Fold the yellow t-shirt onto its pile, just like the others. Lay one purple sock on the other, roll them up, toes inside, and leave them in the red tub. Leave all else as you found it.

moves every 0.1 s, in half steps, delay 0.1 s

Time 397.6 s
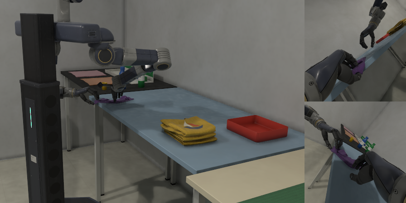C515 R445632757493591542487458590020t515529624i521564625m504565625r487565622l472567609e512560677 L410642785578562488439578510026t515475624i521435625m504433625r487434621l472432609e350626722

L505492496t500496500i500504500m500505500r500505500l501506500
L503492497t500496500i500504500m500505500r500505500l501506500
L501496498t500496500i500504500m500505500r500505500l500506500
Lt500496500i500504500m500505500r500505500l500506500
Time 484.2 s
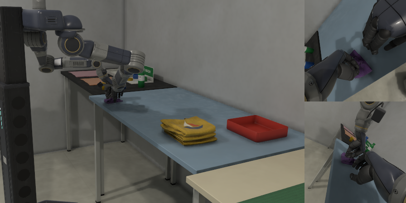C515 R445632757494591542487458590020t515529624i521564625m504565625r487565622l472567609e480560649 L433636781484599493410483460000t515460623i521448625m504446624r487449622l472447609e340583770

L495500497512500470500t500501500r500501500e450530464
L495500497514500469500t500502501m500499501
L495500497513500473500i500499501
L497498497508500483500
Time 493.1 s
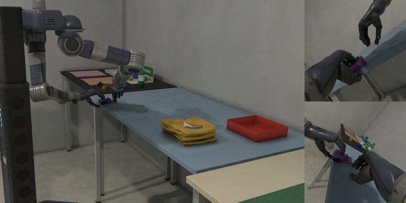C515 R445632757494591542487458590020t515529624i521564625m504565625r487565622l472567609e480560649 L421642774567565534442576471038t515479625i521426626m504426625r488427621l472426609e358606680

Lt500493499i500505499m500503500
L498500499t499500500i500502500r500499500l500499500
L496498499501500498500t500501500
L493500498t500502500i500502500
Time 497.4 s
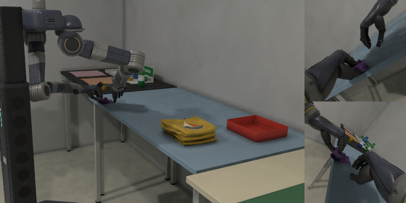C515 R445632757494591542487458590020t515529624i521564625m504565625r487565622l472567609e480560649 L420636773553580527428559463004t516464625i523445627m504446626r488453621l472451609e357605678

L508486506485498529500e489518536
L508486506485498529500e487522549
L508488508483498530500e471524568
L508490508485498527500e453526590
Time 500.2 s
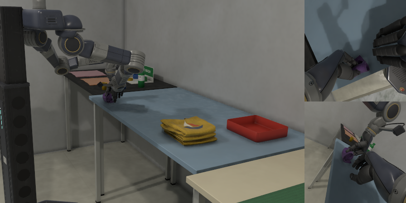C515 R445632757494591542487458590020t515529624i521564625m504565625r487565622l472567609e480560649 L432631781453583470430445455003t516465626i523446627m504447626r488453621l472451609e363584766

L493476496512500482500
L493476496511500480500
L493474496513500480500
L493474496515500479500
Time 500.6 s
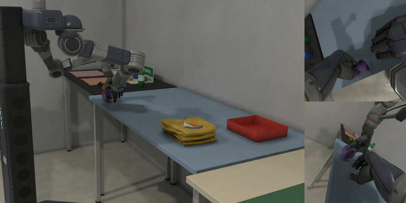C515 R445632757494591542487458590020t515529624i521564625m504565625r487565622l472567609e480560649 L431627781467592478423460450003t516464626i523446627m504447626r488453621l472451609e355589764

L493472496514500477500
L492468494514500475500
L492466494516500475500e464518481
L493468496514500477500
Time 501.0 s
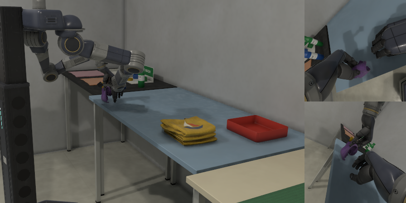C515 R445632757494591542487458590020t515529624i521564625m504565625r487565622l472567609e480560649 L430620780484598490418481447003t516464625i523445627m504446626r488453621l472451609e346594760

L495480497509500487500
hold
hold
hold
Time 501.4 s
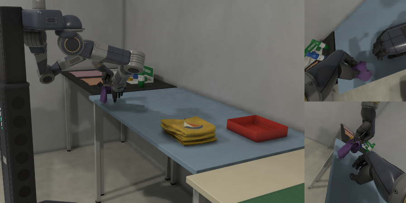C515 R445632757494591542487458590020t515529624i521564625m504565625r487565622l472567609e480560649 L430617780492600495416491446003t516464625i523445627m504446626r488453621l472451609e342596757

hold
hold
hold
hold
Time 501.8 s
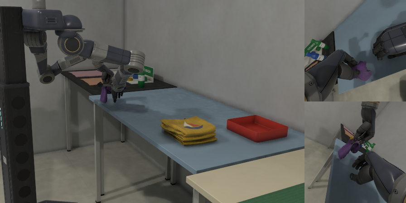C515 R445632757494591542487458590020t515529624i521564625m504565625r487565622l472567609e480560649 L430617780492600495416491446003t516464625i523445627m504446626r488453621l472451609e342596757

hold
R501488498500498500500 L495492504501500498500
R503476497500494500500 L490484507
R505466496500492500500 L484478511501500498500
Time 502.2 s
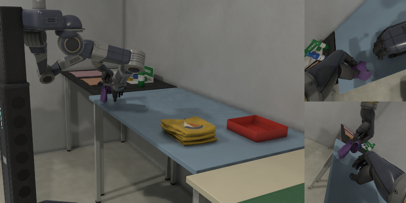C515 R445630757493591541486458590020t515529624i521564625m504565625r487565622l472567609e480559649 L430616781493600496416492446003t516464625i523445627m504446626r488453621l472451609e341596757

R508458498500492500500 L482474516503500495500
R510450497500490500500 L480468518503500495500
R511446495500488500500 L478464519503500495500
R513442494500486500500 L477462521503500495500
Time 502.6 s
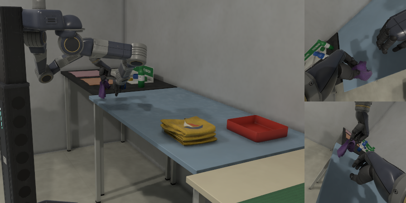C515 R447620756490591541479458588020t515529624i521564625m504565625r487565622l472567609e482551648 L426610785496600497416495446003t516464625i523445627m504446626r488453621l472451609e339596758

R513438494500486500500 L475460522503500495500
R513438494500486500500 L475460522503500495500
R511438495500486500500 L475460522503500495500
R513440496500486500500 L477460521503500495500i496521491
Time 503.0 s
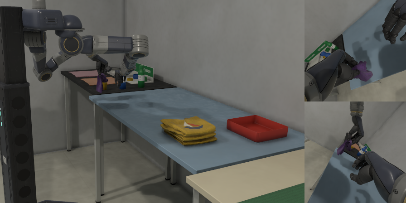C515 R450607755486591539470458586020t515529624i521564625m504565625r487565622l472567609e484541645 L421601790500600500416500445003t516464625i523445627m504446626r488453621l472451609e336594760

R513444496500488500500 L479464520503500497500e488484516
R511450495502488499500 L480468518503500497500e488484516
R507456496502490499500 L482472516503500495500
R506464498500492500500 L485476513
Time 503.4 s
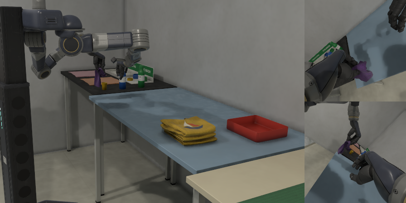C515 R453595755483591539462458582020t515529624i521564625m504565625r487565622l472567609e484534643 L417594794503600502416503446003t516464625i523445627m504446626r488453621l472451609e334591762

R506472498500494500500 L488482510501500498500
R501486498 L493490504
hold
hold
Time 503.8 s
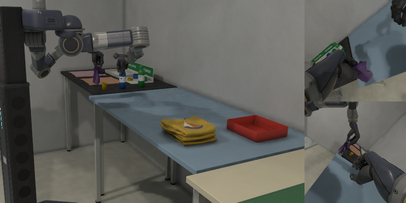C515 R454590755481591538459458581020t515529624i521564625m504565625r487565622l472567609e484531642 L415591796504600503416505446003t516464625i523445627m504446626r488453621l472451609e332589763

hold
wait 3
B502498496
B507494489
B513489480
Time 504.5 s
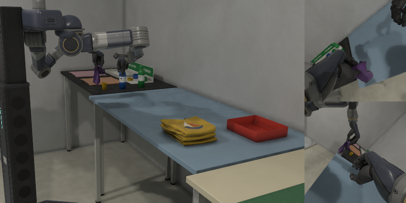C515 R455590754482591538459458581020t515529624i521564625m504565625r487565622l472567609e485531641 L416590796504600503416505446003t516464625i523445627m504446626r488453621l472451609e333589763

B519485471
B525480462
B530475454
B533471447
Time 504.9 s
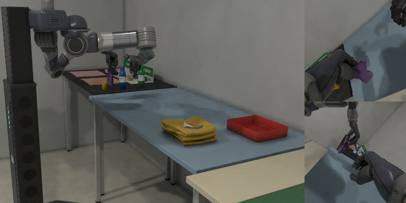C515 R477591744486591540468458585020t515529624i521564625m504565625r487565622l472567609e493532631 L442591790505600502411505455003t516464625i523445627m504446626r488453621l472451609e353589765

B537467441
B540464435
B543462430
B545459426
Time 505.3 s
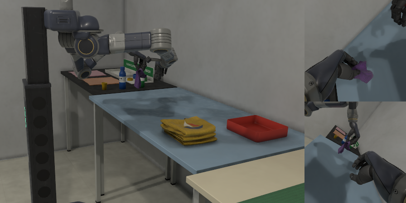C515 R514590718493591542485458589020t515529624i521564625m504565625r487565622l472567609e508532605 L489591770505600501404505473003t517463625i523445627m504446626r488453621l472451609e395589764

B547457424
B547456422
B548456421
B548456422
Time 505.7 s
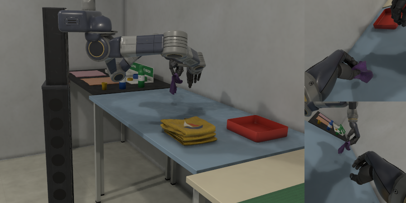C515 R554591677503591542506458590020t515529624i521564625m504565625r487565622l472567609e520532570 L541591733505600500400505497003t517463625i523445627m504446626r488453621l472451609e447589750

B547457423
B545459426
R495496497500500500500 B543461429
R496496499 B541463434
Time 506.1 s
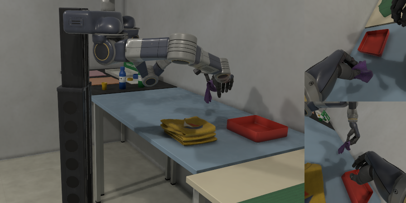C515 R581591628513591540527458586020t515529624i521564625m504565625r487565622l472567609e523531531 L582591686505600499402505520003t518463625i523445627m504447626r488453621l472451609e495589724

R496498499 B538467440
B534471446
B529474452
B524478460
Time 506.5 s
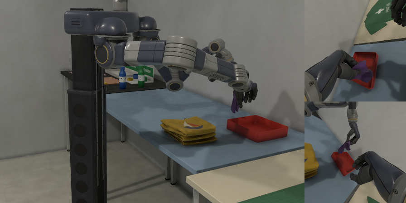C515 R594591587520591537543458580020t515529624i521564625m504565625r487565622l472567609e519531501 L606591643504600498407505538003t518463625i523445627m504447626r488453621l472451609e529589695

B520484469
B515489478
B508493487
B503497495
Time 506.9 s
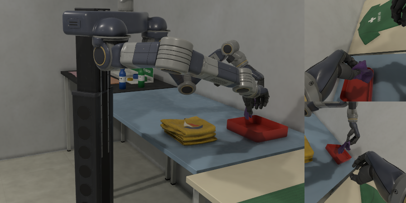C515 R597590566523591535550457576020t515529624i521564625m504565625r487565622l472567609e515531485 L614591621504600498411505546003t518463625i523445627m504447626r488453621l472451609e544589678

hold
hold
hold
hold
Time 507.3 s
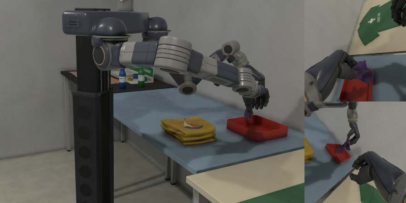C515 R597590566524591535550458576020t515529624i521564625m504565625r487565622l472567609e514531484 L614590621505600498411505546003t518463625i523445627m504447626r488453621l472451609e545589676

hold
hold
hold
hold
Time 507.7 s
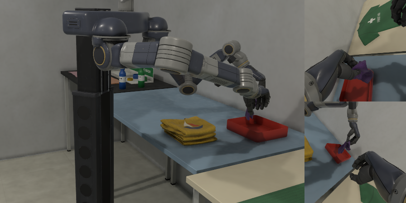C515 R597591566523591535550458576020t515529624i521564625m504565625r487565622l472567609e514532484 L614591621504600498411505546003t518463625i523445627m504447626r488453621l472451609e545589676

hold
hold
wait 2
L499498502
L507500519499498498500
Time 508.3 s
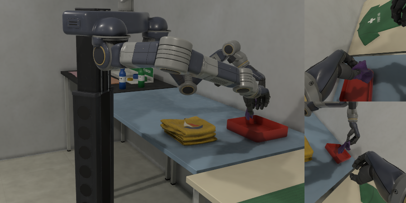C515 R597590566524591535550458576020t515529624i521564625m504565625r487565622l472567609e514531484 L614591621504600498411505546003t518463625i523445627m504447626r488453621l472451609e545589676

L518500534499496498500
L521502540499494498500
L522504542499494496500
L521506540499494496500
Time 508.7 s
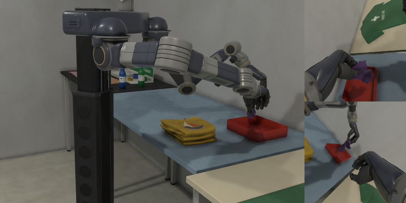C515 R597590566524591535550458576020t515529624i521564625m504565625r487565622l472567609e514531484 L619591628506600497410506543003t518463625i523445627m504447626r488453621l472451609e544589677

L518506536499494496500
L518506534499494496500
L517508533499494496500
L515510533499494496500
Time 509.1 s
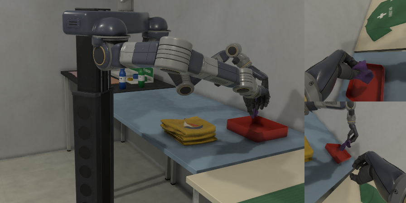C515 R597590566524591535550458576020t515529624i521564625m504565625r487565622l472567609e514531484 L624593637509600497408509538003t518463625i523445627m504447626r488453621l472451609e541590678

L513510532499496496500e490502507
L512510530499496496500e490502507
L512510528498494494500e490504503
L512516528498494494500
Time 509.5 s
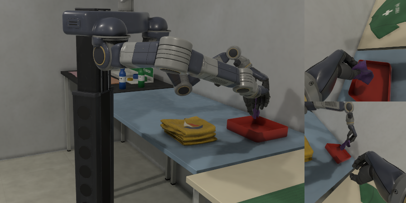C515 R597590566524591535550458576020t515529624i521564625m504565625r487565622l472567609e514531484 L628596644511599496407512535003t518463625i523445627m504447626r488453621l472451609e539591680

L512520528498494494500
L510522528498494494500
L509524526498494494500
L509524524498494494500
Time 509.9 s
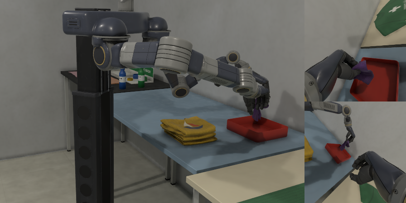C515 R597590566524591535550458576020t515529624i521564625m504565625r487565622l472567609e514531484 L631601650516599495406516530003t518463625i523444627m504447626r488453621l472451609e535594679

L506526521498494494500
L504526515498496494500
L501524512
L498524509501498496500
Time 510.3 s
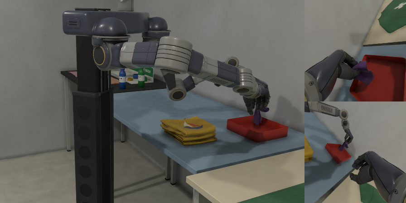C515 R597590566524591535550458576020t515529624i521564625m504565625r487565622l472567609e514531484 L633607654519598494406520527003t518463625i523444627m504447626r488453621l472451609e531597677

L497524503
L496524501499500496500
L497520503498500494500
L494512502
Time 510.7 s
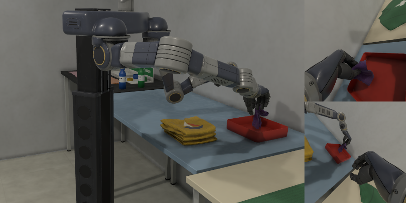C515 R597590566524591535550458576020t515529624i521564625m504565625r487565622l472567609e514531484 L633613656522597494406523526003t518463625i523444627m504447626r488453621l472451609e528600675

hold
L498498499
hold
hold
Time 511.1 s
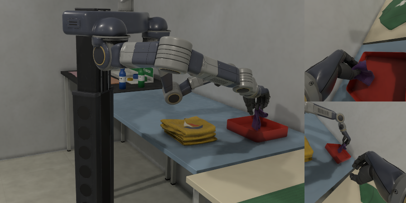C515 R597590566524591535550458576020t515529624i521564625m504565625r487565622l472567609e514532484 L633614656523597494406524526003t518463625i523444627m504447626r488453621l472451609e526601673

hold
hold
L498496499
hold
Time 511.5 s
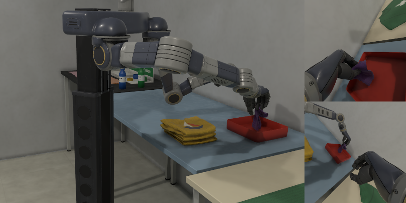C515 R597590566524591535550458576020t515529624i521564625m504565625r487565622l472567609e514532484 L633614656523597494406524526003t518463625i523444627m504447626r488453621l472451609e526601674

hold
hold
Le502494508
Le499486525
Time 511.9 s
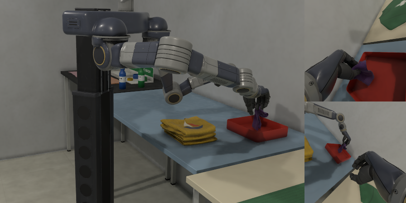C515 R597590566524591535550458576020t515529624i521564625m504565625r487565622l472567609e514532484 L633613656523597494406524526003t518463625i523444627m504447626r488453621l472451609e526601674

Le497476540
Le497468549
Le499464550
Le499460550
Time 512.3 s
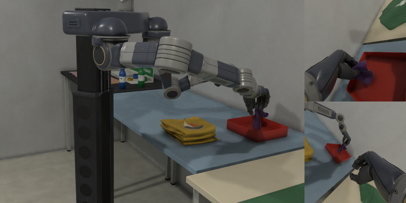C515 R597590566524591535550458576020t515529624i521564625m504565625r487565622l472567609e514532484 L633613656523597494406524526003t518463625i523444627m504447626r488453621l472451609e525597681

Le501454548
Le503450547
Le506448544
Le506462529
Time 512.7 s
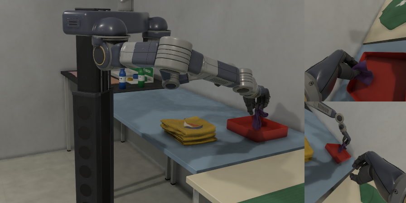C515 R597590566524591535550458576020t515529624i521564625m504565625r487565622l472567609e514532484 L633614656523597494406524526003t518463625i523444627m504447626r488453621l472451609e525587692

hold
hold
hold
hold
L494504502499502498500
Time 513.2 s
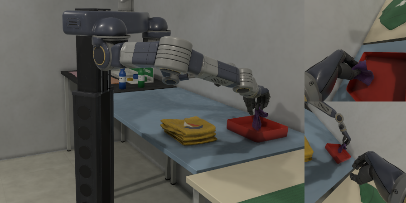C515 R597590566524591535550458576020t515529624i521564625m504565625r487565622l472567609e514532484 L633613656523597494406524526003t518463625i523444627m504447626r488453621l472451609e525582696

L490510503498502494500
L490512503498500494500
L488514501499500496500
L486514502
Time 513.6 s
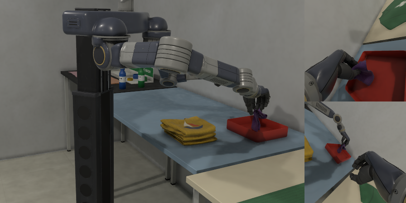C515 R597590566524591535550458576020t515529624i521564625m504565625r487565622l472567609e514532484 L631616656526596493407527526003t518463625i523444627m504447626r488453621l472451609e522584696

L484512502
L482512503
L479512506
L478512504
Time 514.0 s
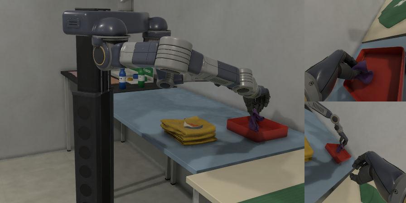C515 R597590566524591535550458576020t515529624i521564625m504565625r487565622l472567609e514532484 L628619657526596493407527526003t518463625i523444627m504447626r488453621l472451609e518587695

L480510503
L480510503
L480512503501500502500
L482512503502500506500
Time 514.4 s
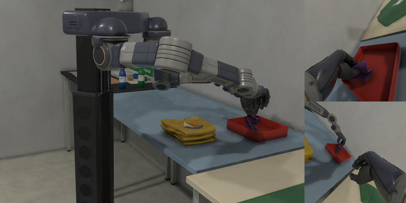C515 R597590566524591535550458576020t515529624i521564625m504565625r487565622l472567609e514532484 L624622658526596493407527526003t518463625i523444627m504447626r488453621l472451609e513589694

L485510504502500508500
L485510504503500510500
L482510503503500512500
L484510502503500512500
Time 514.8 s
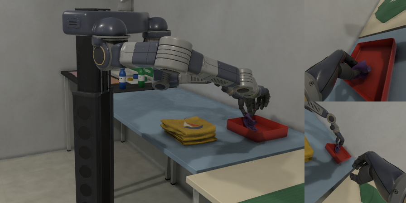C515 R597590566524591535550458576020t515529624i521564625m504565625r487565622l472567609e515532484 L621625659520598494406520526003t518463625i523444627m504447626r488453621l472451609e512589694

L486508502503500512500
hold
hold
hold
